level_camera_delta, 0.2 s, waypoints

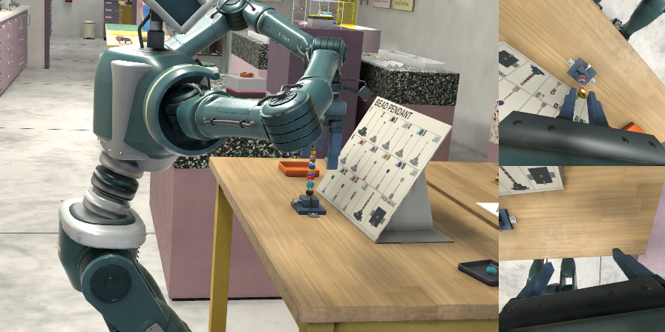R 161 329 1504, 0 100 -1, 36 -1 -93, 110. L 180 364 1808, 0 100 0, -63 0 78, 22. Base. Camera 1383, 1 23 97, 100 -6 0

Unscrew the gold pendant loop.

R500500500 L500500500500557500500 B500500500
